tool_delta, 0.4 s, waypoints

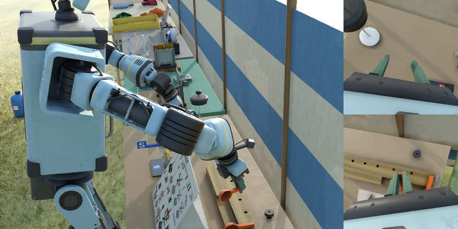R 165 814 1225, 32 93 18, 51 -1 -86, 11. L 7 819 1798, 49 87 4, 12 -2 -99, 60. Base. Camera 1644, -3 41 91, 100 7 0

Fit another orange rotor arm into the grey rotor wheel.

R523449472519500452489 L500500500
